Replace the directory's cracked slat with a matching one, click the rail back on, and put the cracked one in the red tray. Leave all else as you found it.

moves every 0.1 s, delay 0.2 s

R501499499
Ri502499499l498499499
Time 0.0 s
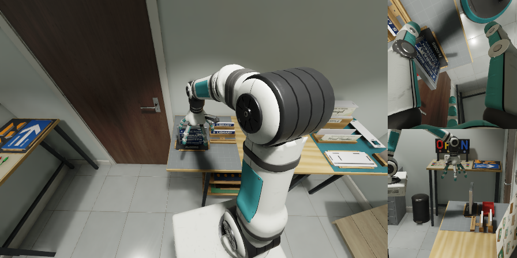C547 R500645378500600500403500477158t500410647i585472647m553573647r447573647l415472647e528535292

Ri510497495l490497495
Ri519494489l481494489
Ri518494489l482494489
Ri516495489l484495489
Ri512496491l488496491
R502499499
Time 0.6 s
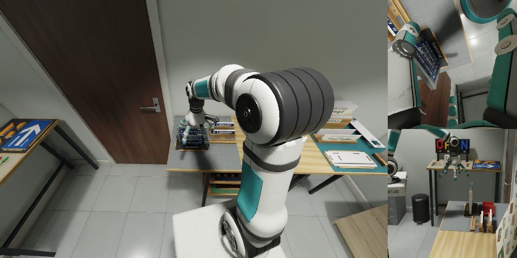C547 R500645378500600500403500477158t500410647i603466637m553573647r447573647l397466637e528535292

hold
hold
R501499500500505500500t500504500m498497500r502497500
R502499501500512500500t500507500m496494500r504494500
R502500502500516500500t500510500m494492500r506492500
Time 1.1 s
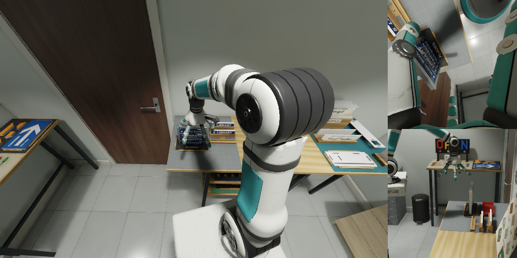C547 R500645378500600500402500478158t500410647i613463629m553573647r447573647l387463629e528535292

R502500502500517500500t500510500m494492500r506492500
R502499503500517500500t500509500m494492500r506492500
R502499503501517501500t500507500m494491500r506491500
R502499502501517501500t500505500m494491500r506491500
R503499501500517500500t500505500m494491500r506491500
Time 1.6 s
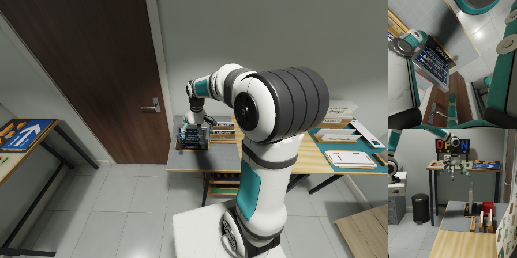C547 R500645380500600500400500508134t500425647i613463629m544561647r456561647l387463629e528536294

R502500502500517500500t500506500m493491500r507491500
R502500503500516500500t500507500m493491500r507491500
R502499503500516500500t500508500m493491500r507491500
R502499502500517500500t500508500m493491500r507491500
R502500502500517500500t500508500m493491500r507491500
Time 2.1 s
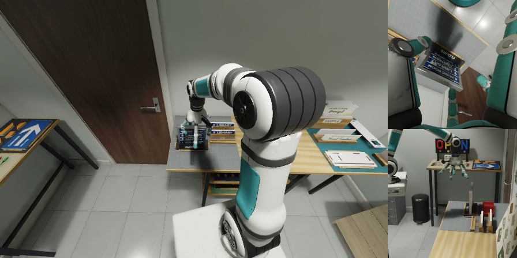C547 R500646382500600500408500539106t500434647i613463629m534547647r466547647l387463629e528536295

R502500502500517500500t500508500m493491500r507491500
R502499502500517500500t500509500m493490500r507490500
R502499502500517500500t500510500m493490500r507490500
R502499502500517500500t500510500m493490500r507490500
R502499503500517501500t500511500m496495500r504495500
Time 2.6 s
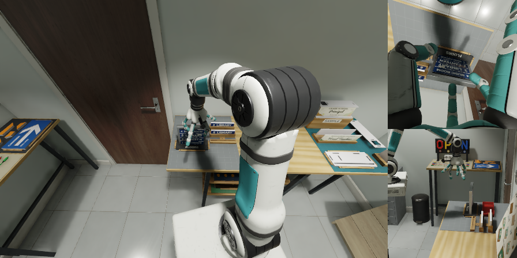C547 R501646383500600500426500567075t500447647i613463629m524534647r476534647l387463629e527537297

R502500503501517501500t500511499m496495499r504495499
R502500502501517500500t500511499m498496499r502496499
R502499502500516500500t500511500
R502499502500516500500t500504499m497496499r503496499
R502500502500517500500t500514494i497501502m491487494r509487494l503501502
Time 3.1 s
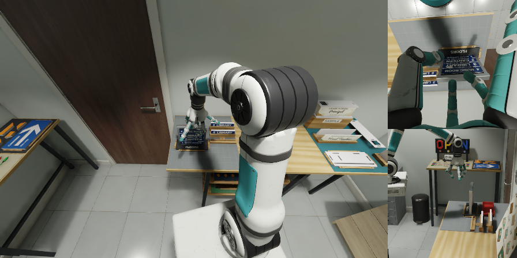C547 R501646385500600500451500587049t500464646i613463629m518525646r482525646l387463629e527537298

R502500502500517500500t500501500i500501500m500500501r500500501l500501500
R502499503500517500500t500503500m499499500r501499500
R502499503500517500500t500510497i497501503m496495497r504495497l503501503
R502499502500517500500t500499501i501499499m502504501r498504501l499499499
R502499502500517500500t500496502
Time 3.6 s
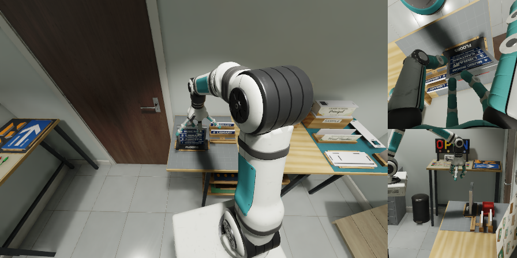C547 R501646387500600500481500598035t500472645i612464630m515520645r485520645l388464630e527538299

R502500502500512501500m505507503r495507503
R502500500500505501500
hold
R501499499501500500500
hold
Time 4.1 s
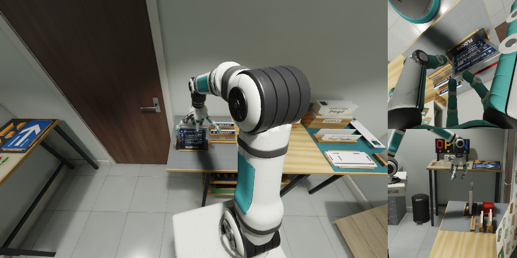C547 R502646388500600500502500600042t500471646i613463629m517523646r483523646l387463629e527538300

R501499499500500500500
R501493501
R500485503
R497487514
R491496528
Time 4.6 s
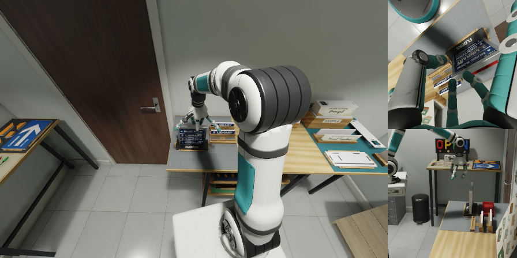C547 R501644389500600500502500600042t500471646i613463629m517524646r483524646l387463629e527538300

R487509540
R486519544
R489528536
R493534523
R497530510501500500500
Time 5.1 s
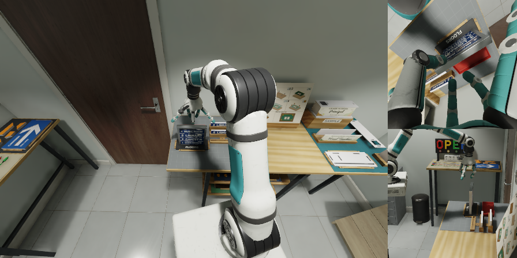C547 R495648407500600499502501600042t500471646i613463629m517524646r483524646l387463629e523545314

R500521503
R501511500
hold
hold
hold
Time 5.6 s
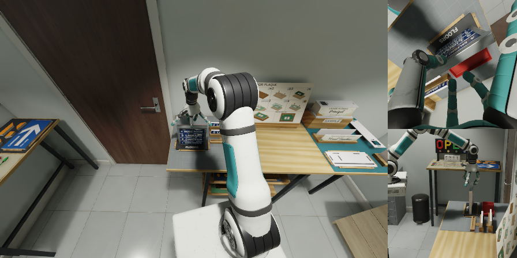C547 R494660411500600500502500600042t500471646i613463629m517524646r483524646l387463629e520552323

hold
hold
R502498498
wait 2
R502499499
hold
R502501499t500501500m499499500r501499500
R501511499t500504500m498496500r503496500
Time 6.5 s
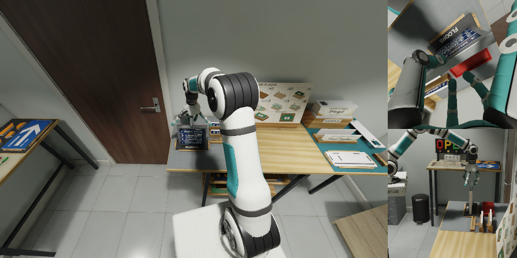C547 R494660411500600500502500600042t500471646i613463629m517524646r483524646l387463629e520552323

R501520499
R500521499t500504500m497496500r503496500
R501516499t500504500m497496500r503496500
R501508499t500504500m497496500r503496500
Rt500504500m497496500r503496500
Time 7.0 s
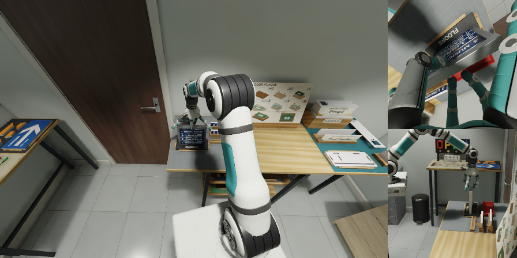C547 R494668411500600500502500600033t500475646i613463629m515520646r486520646l387463629e519554325

R501499499t500504500m497496500r503496500
Rt500504500m498498500r500499500
Rt500504500m500500499
Rt500506497i499500501m496494496r504493496l501500501
Rt500518488i495502504m489483489r512483489l505502504
Rt500528479i494502505m483475481r518475480l506502505
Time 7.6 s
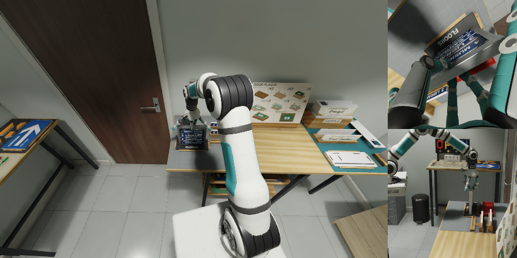C547 R494669411500600500502500600024t500481647i613463629m512517647r488517647l387463629e519555326

R502497499t500530476i494502505m482474479r518474478l506502505
R502495499t500530477i494502505m484475480r515475480l506502505
R501493499i494502505m486475481r513475481l506502505
R501491499i494502504m487475481l506502504
R502488499i494502504r512474481l506502504
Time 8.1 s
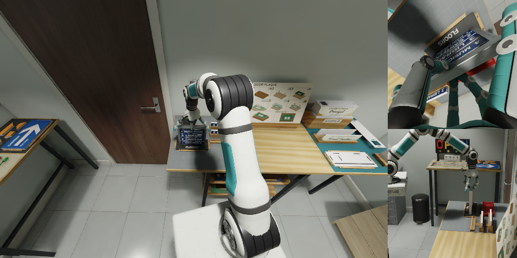C547 R494670411500600500502500600017t500483645i605466636m507515645r493515645l395466636e519555326

R502491499i494502504m488475481l506502504
R501490500i493502504l507502504
R501489499i493502504m489474481r511474481l507502504
R501489499
R501491499i495502502l505502502
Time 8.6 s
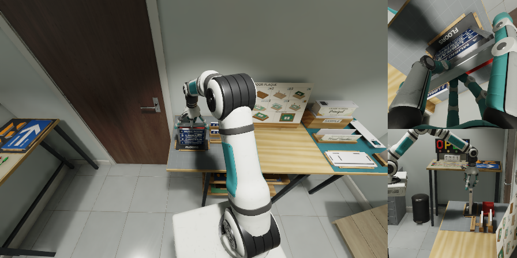C547 R494664411500600500502500600017t500483645i595469642m507515645r493515645l405469642e519554325

hold
hold
R502498498i499500501m490474481r510473481l501500501
R502491495
R501487489
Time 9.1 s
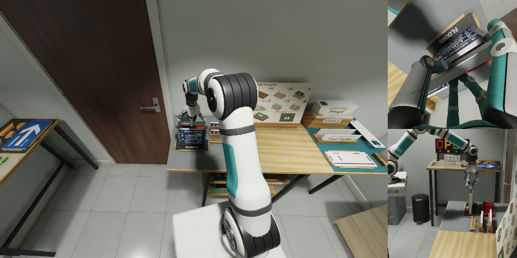C547 R494662411500600500502500600017t500483645i589471645m508514645r493514645l411471645e520553324

R500495477
R500507466m491473482r509473481
R501516459
R501522457
R500527458
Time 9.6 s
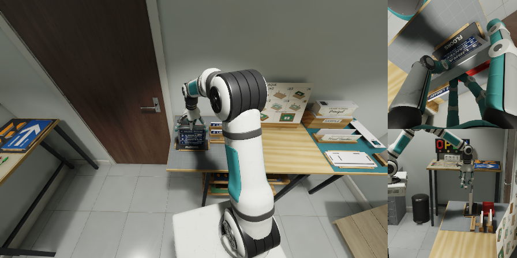C547 R494661400500600500502500600017t500483645i589471645m508514645r493514645l411471645e521548317

R500531461m492473482r508473482
R501535466
R501539471
R501542476
R501545481500501500500
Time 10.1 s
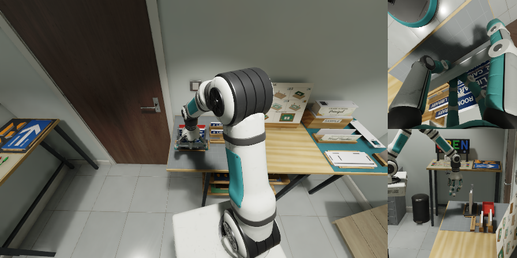C547 R493679380500600500502500600017t500483645i589471645m508514645r493514645l411471645e520544311

R501547487t500531476m493473482r507473482
R501546493
R501540496
R501533498m494473483r506473483
R502523499
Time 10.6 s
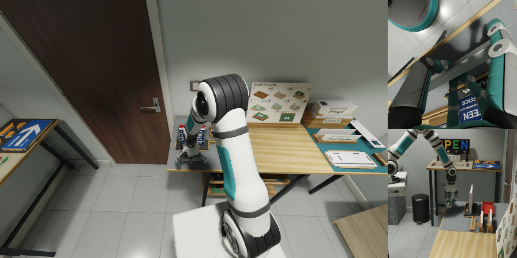C547 R493704372501600500503500600017t500483645i589471645m508514645r493514645l411471645e514553322

R502513500
R501505500
Rr505473483
hold
hold
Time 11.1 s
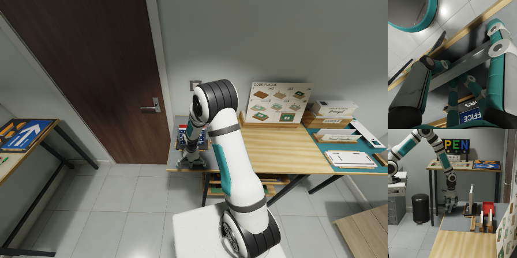C547 R493713372500600500503500600017t500483645i589471645m508514645r492514645l411471645e511560329

Rt500517490m495487493r505486493
R501500499t500501500m500499500r501500500
Rt500499500m501500500r500501500
Rm501500500r499500500
Rt500500499m501500499r499500499
Rt500500499m501500499r499500499
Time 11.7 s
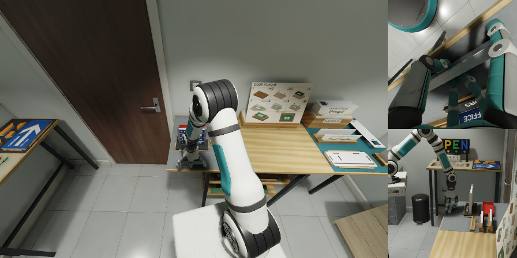C547 R493713372500600500503500600021t500480646i589471645m508515646r492516646l411471645e511560329

R502498499t500496500i502500499m504504500r496504500l498500499
R502496499t500492500i512496493m507507500r492507500l488496493
R501492499t500492501i515495491m507506501r493506501l485495491
R501487499t500497501i515495490m504503501r496503501l485495490
R501476500i512496491l488496491
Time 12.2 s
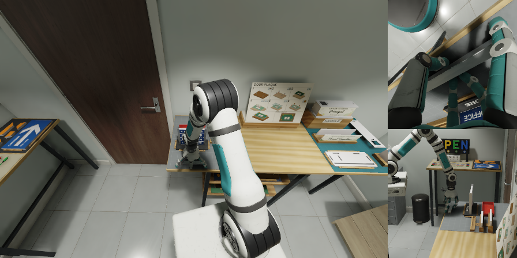C547 R493713372500600500503500600029t500476646i592470644m512518645r489519645l408470644e511560328

R501464501i510497492l490497492
R501454503
R501449506
R501448513
R502450520i501500499l499500499
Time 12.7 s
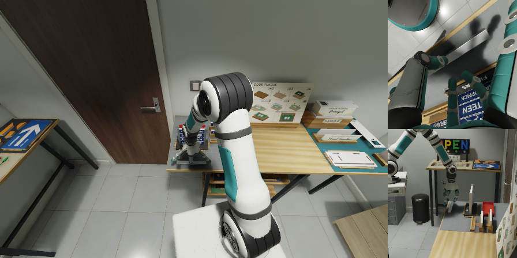C547 R493698373500600500503500600038t500473647i611464631m516522646r485522646l389464631e515551319

R502456529
R502463537
R502472545
R502480549
R503489547
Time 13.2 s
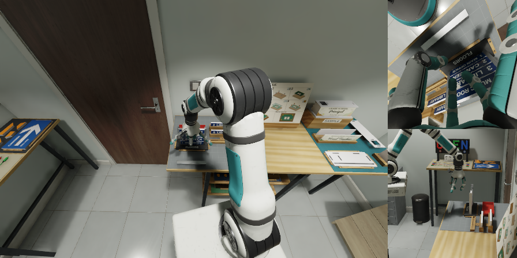C547 R493671389500600500503500600037t500473647i613464629m516522646r485522646l387464629e520545313

R503495541500499500500
R502497529
R501498517
R501498507
hold
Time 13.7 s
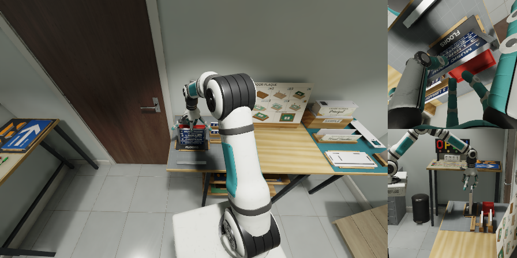C547 R494667410500600499502501600037t500473647i613464629m516522646r485522646l387464629e519553324

hold
hold
R501512499t500504500m498498500r501497500
R501524500t500505500m498497500r502496500
R501525500t500505500m498496500r503496500
R501518499t500505500m497496500r503496500
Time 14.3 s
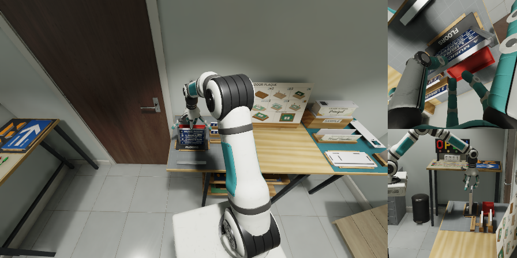C547 R494669411500600500502500600036t500474647i613464629m515521646r485521646l387464629e519555326

R501509498t500505500m497496500r503496500
Rt500505500m497496500r503496500
R501499499t500505500m497496500r503496500
Rt500505500m497496500r503496500
Rt500505500m497496500r503496500
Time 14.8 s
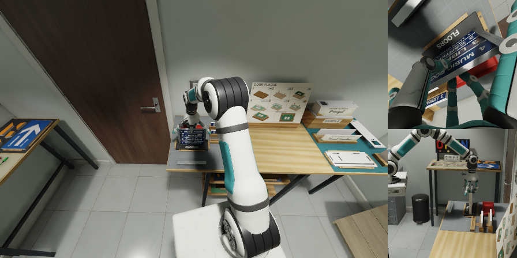C547 R494678411500600500502500600022t500482647i613464629m512516647r489515647l387464629e518558329

Rt500505500m497496500r503496500
Rt500500499m497496500r501499500
R501498500t500513492i498500502m493491493r507490493l502500502
R501490500t500525481i494502505m487482484r513481484l506502505
R502478499t500534473m484476477r517475477
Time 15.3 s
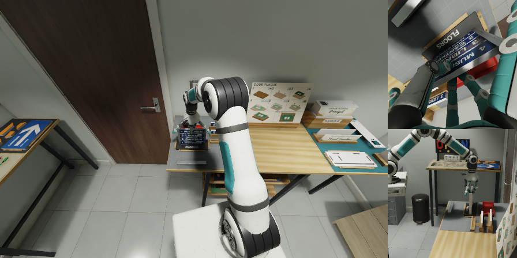C547 R494677411500600500502500600013t500487648i613464629m508512648r492512648l387464629e518558329

R502464499t500532473i494502505m485477479l506502505
R501456498t500531474i494502505m486477480r515476479l506502505
R501460493i494502505l506502505
R501472485i494502504m487477480l506502504
R501491472i494502504l506502504
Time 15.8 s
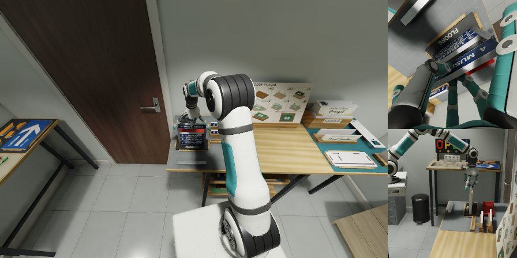C547 R494664411500600500502500600007t500489645i605466635m506510645r494510645l395466635e519553324

R500507462i494502504l506502504
R500522461i493502504m487476480r514475479l507502504
R501534466
R501543475
R501547483i497501501m488476480l503501501
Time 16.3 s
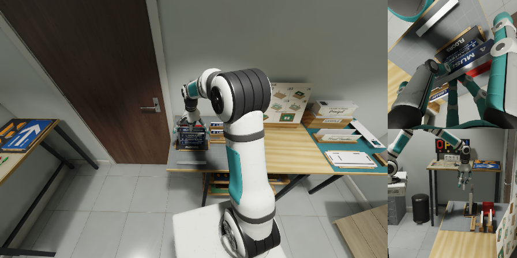C547 R493662396500600500502500600007t500489645i596469642m506510645r494510645l404469642e521546314

R501549491
R502549495i497501501r513475479l503501501
R502549497
R501548498
R501542499
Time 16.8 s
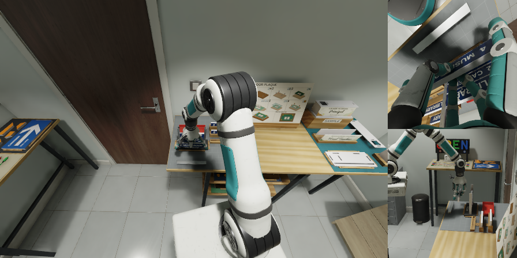C547 R493688388501600500502500600007t500489645i591471644m506510645r494510645l409471644e517552322

R501535499
R501524500m489475480
R501514499
R502505499
Rt500531475r512474479
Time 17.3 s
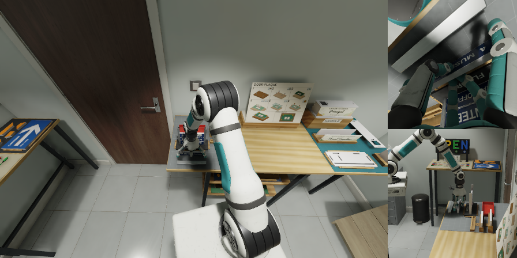C547 R493709388501600499502501600007t500489645i590471645m506510645r494510645l410471645e513563333

hold
hold
Rt500517489m494487491r506486491
R501500499t500500499m500499500r501500500
Rt500499500m500501500r500501500
hold
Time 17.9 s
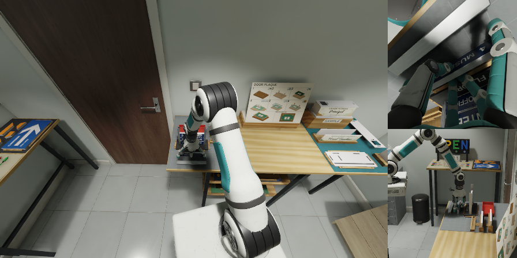C547 R493711388500600500502500600008t500489646i590471645m506510645r494510645l410471645e513564333

Rt500500499m500500499r500500499
R501499499m501500499r499500499
R501493499t500495499i502500499m503503499r497503499l498500499
R501485499t500490500i511496494m507508500r494507500l489496494
R501475500t500489501i516495491m507508501r494507501l484495491
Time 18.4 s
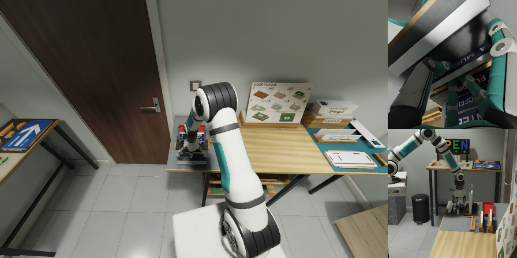C547 R493711388500600500502500600013t500486646i590471645m507512645r492512646l410471645e513564333

R501466500t500494501i513495492l487495492
R501456500i512496491m502502501l488496491
R501450501i508497493l491497493
R501448504i507498494
R502449508l497499497
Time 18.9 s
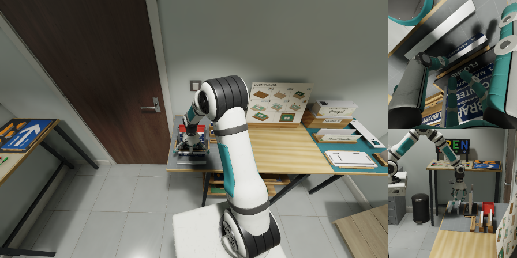C547 R493693388500600500502500600033t500475646i607465634m514520646r486519646l393465634e515556326

R502450513l498500498
R502454520l497499497
R502466530
R502480538
R502494537
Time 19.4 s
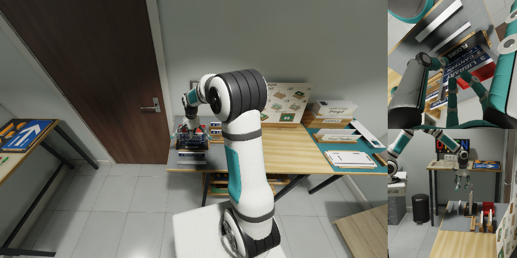C547 R493669394500600500502500600033t500475646i612463630m514520646r486519646l390464632e520547316

R502505530
R502518516
R501527505
R501524500
R501516499
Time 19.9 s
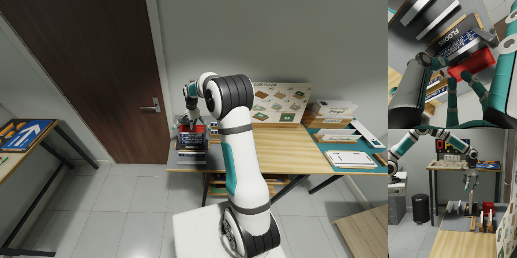C547 R494670411500600499502501600033t500476646i613463629m514520646r486519646l388464630e519555326

R501507499
hold
hold
R501512499t500501500r500499500l499500499
R501523499t500504500m498497500r502497500
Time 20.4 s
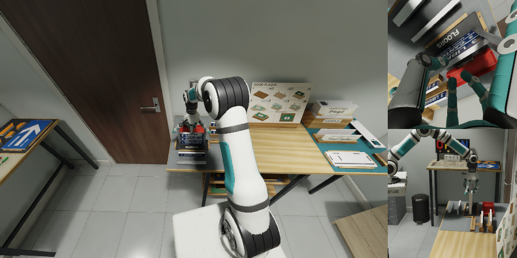C547 R494676411500600500502500600033t500476646i613463629m514520646r486519646l388464630e518558329

R501525500t500504500
R501518500501500501500t500504500m498497500r503497500
R501509499t500505500m498496500r503497500
R502502498m498497500r503496500
Rt500505500m498496500
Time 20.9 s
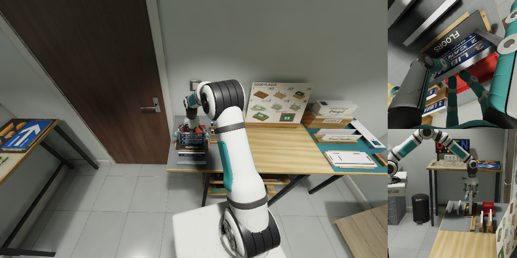C547 R494686411500600500502500600025t500480646i613463629m512517646r488516646l389464631e517562332

Rt500505500m497496500r503496500
Rt500505500r503496500
Rt500505500m497496500r503496500
Rt500499500m497496500r500499500
R501498499t500507496i499500500m496495497r503494496
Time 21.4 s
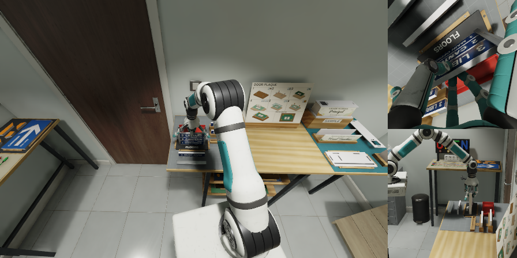C547 R494687411500600500502500600013t500487647i613463629m509512647r492512647l389464631e517562333

R501489499t500520486i497501503m490486489r510485488l501500501
R501477499t500531475i494502505m485479480r516477480l504501503
R501462499t500533473i494502505m485477479r517476479l506502505
R502452499i494502505r516476479l507502505
R502448499t500531475i494502505r515476479l506502505
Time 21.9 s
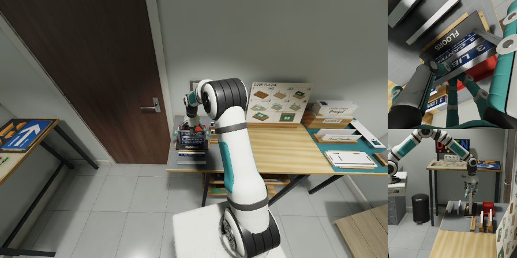C547 R494682411500600500502500600008t500488646i610464632m506510646r494510645l391465633e518560331

R501452501i494502504l506502504
R501465509i494502504l506502504
R502480519i494502504
R502498532i493502504l505502503
R502512542i493502504m487477480r514476480l505502503
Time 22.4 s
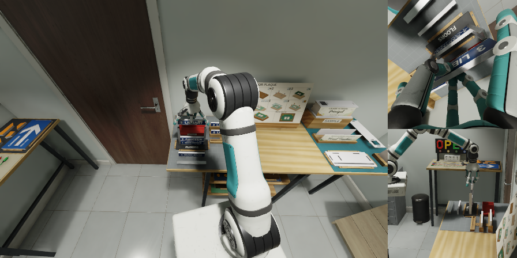C547 R494657414500600501502499600007t500489645i600468639m506510645r494510645l401468640e520552324

R503523544
R503529541i496502502l504501502
R502536534
R502542527i497501501
R502546519m487476480r514475480l502501501
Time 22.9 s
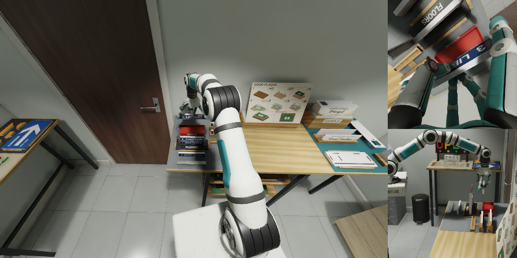C547 R494666433500600500502500600007t500489645i592470644m506510645r494510645l407470643e518570339

R501548512
R501546506
R501540502
R501527499r513475480l502500500
R501516498
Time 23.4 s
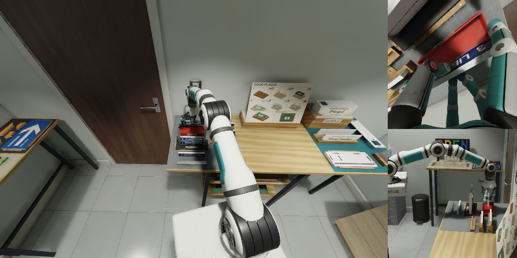C547 R495693443500600500502500600007t500489645i589471645m506510645r494510645l409471645e517592350

R501507499
R501502499
hold
hold
Rm488476480r512475480
R501499499
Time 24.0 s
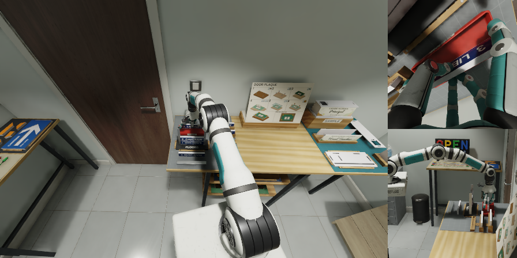C547 R494700444500600500502500600007t500489645i589471645m506510645r494510645l411471645e516597352

R501505500500499500500
R501512501
R501516501500500499500
R501517501
R501514500
R501509499
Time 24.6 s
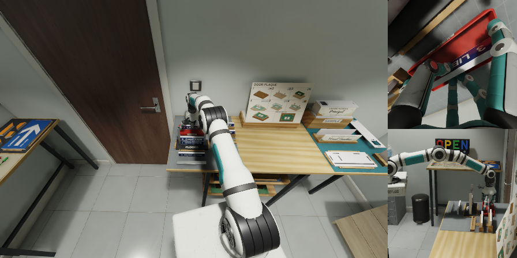C547 R494703444500600500501500600007t500489646i589471645m506510645r494510645l411471645e516601353

Rm489475480r512474480
R501500499
hold
hold
Rt500525482m490481485r510481485
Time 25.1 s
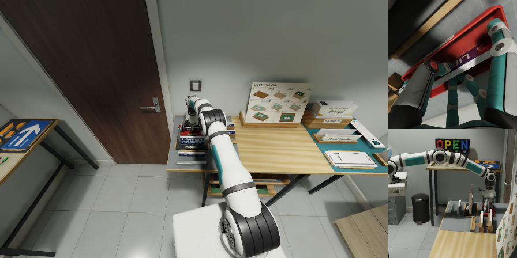C547 R494709445501600500502500600007t500488646i589471645m507510645r494510645l411471645e516605353

R501499499t500509495m497493496r503493496
Rt500499500m501500500r499500500
hold
R501500499m501500500r500500499
R501499499t500500499m500500499r500500499
R502493499t500498499i503499499m502502499r498503499l497499499
R502485499t500493500i510497495m505506500r495506501l490497495
